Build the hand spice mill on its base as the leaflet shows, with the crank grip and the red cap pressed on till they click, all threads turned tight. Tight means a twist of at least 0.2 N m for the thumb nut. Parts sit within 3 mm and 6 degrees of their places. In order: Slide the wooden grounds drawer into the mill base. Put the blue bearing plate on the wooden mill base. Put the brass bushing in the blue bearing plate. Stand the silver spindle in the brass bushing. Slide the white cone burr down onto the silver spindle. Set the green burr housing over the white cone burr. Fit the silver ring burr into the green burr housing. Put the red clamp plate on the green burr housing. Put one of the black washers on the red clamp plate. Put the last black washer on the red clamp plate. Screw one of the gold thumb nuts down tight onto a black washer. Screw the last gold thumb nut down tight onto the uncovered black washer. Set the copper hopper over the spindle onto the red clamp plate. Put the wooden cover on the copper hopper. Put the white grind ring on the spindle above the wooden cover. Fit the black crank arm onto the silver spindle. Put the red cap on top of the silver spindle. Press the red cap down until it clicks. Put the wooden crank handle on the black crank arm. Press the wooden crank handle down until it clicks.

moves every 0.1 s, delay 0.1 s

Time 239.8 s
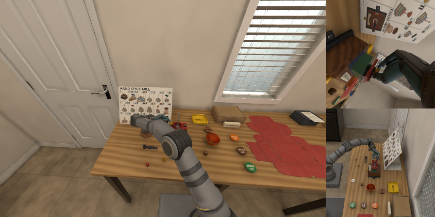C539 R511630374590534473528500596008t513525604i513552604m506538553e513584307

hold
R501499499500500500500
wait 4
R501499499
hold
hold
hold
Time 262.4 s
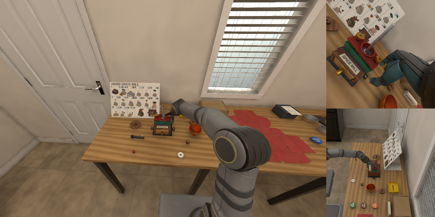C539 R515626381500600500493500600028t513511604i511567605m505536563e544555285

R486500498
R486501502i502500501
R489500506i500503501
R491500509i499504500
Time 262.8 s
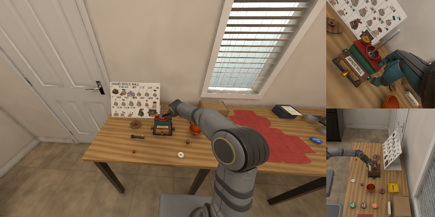C539 R511627380500600500492500600026t513511604i514562605m505536563e543554284

R494500513i499506500
R499500514i499507500
R503500515i499508500
R508500514i498509500
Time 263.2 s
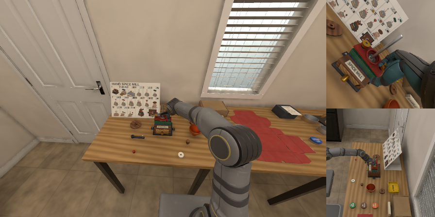C539 R509626383500600500492500600026t513511604i514563605m505536563e543556288

R512500512i498509500
R515500508i497508500
R517500503
R515499498i498499500
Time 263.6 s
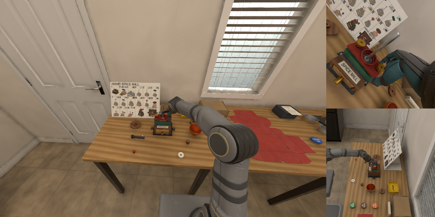C539 R512627386500600500492500600031t513511604i512573605m505536563e544558290

R512499494i500496500
R509499491i501494500
R507500488i502494500
R504500488i502493500
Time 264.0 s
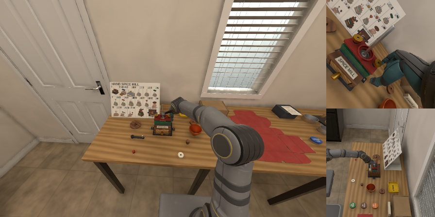C539 R515627385500600500492500600031t513511604i511572605m505536563e545557288

Ri502492500
Ri502491500
hold
Ri502493500
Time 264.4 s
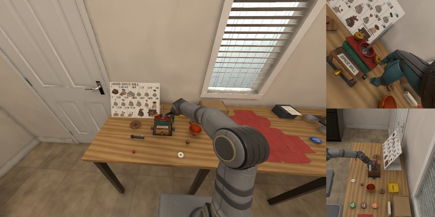C539 R516627382500600500492500600029t513511604i512568605m505536563e544555286

hold
hold
Ri501498500
Ri501499500
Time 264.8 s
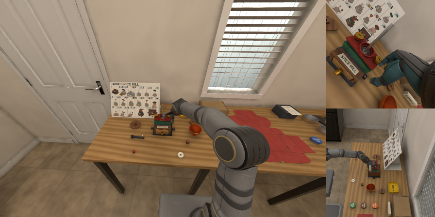C539 R516627382500600500492500600027t513511604i513564605m505536563e545555285

Ri501500500
R498500498i501501500
R497500496
R496500495i501502500
R495500494
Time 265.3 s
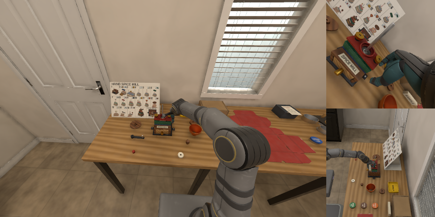C539 R516627382500600500492500600027t513511604i513566605m505536563e544555285

R493500494
R491500495i502501501
R490500496i502502501
R490500498
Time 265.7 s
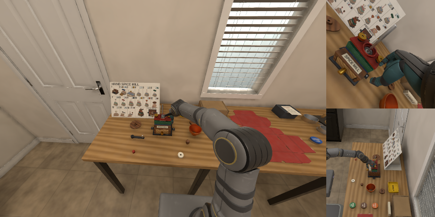C539 R514627380500600500492500600027t513511604i513565605m505536563e544554284

R491500500i501504500
R491500502
R492500503i501505500
R492501505i500506500
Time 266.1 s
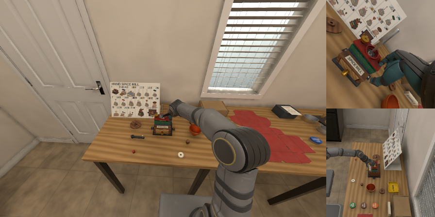C539 R512626379500600500492500600027t513511604i514565605m505536563e543554284

R494501507i500506500
R495501508i499506500
R497500509i499507500
R498500509i499508500
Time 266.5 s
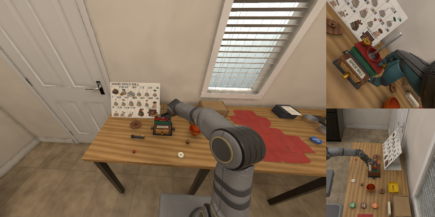C539 R510627381500600500492500600027t513511604i514565605m505536563e543555286

R500500510
R502500510i498509500
R504500510
R506500509
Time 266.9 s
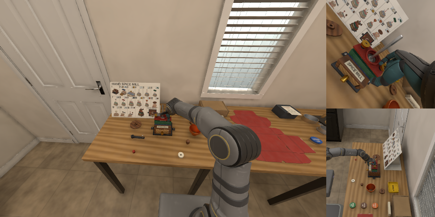C539 R509627383500600500492500600029t513511604i514569606m505536563e543556288

R507500509
R508500507i498501500
R509500506i498499500
R509499504i499496500
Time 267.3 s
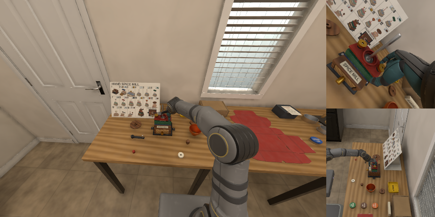C539 R510627385500600500492500600032t513511604i512574605m505536563e543557289

R508499502i500495500
R508499501i500495499
R509499499i500494499
R509499497
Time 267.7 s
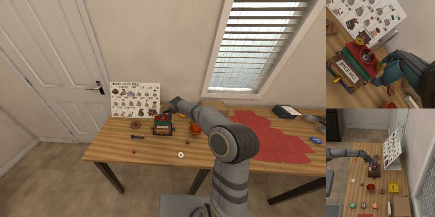C539 R512627386500600500492500600031t513511604i512572605m505536563e544558290

R509499495i500493500
R507499494
R506500492i501492500
R504500492i501492500
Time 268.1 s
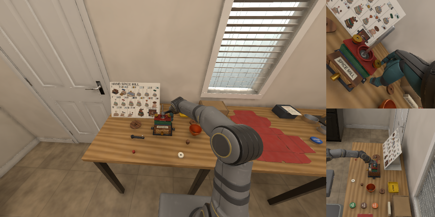C539 R515627385500600500492500600030t513511604i512571605m505536563e544557288

R503499491i501491500
R501499490
R499499490i502492500
R497500490
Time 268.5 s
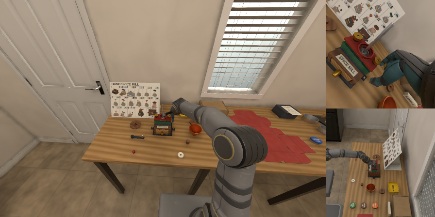C539 R516627383500600500492500600029t513511604i511568605m505536563e545556286

R495500491
R494500492i502495500
R494500494i501499500
R493500495i501501500
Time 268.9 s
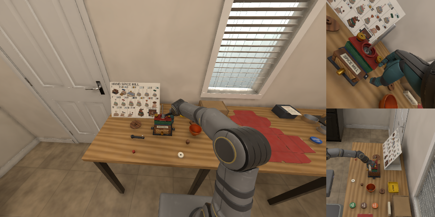C539 R515627381500600500492500600025t513511604i513561605m505536562e544555285

R493500496i500503500
R493500498i499505500
R493500500i499505500
R493500501
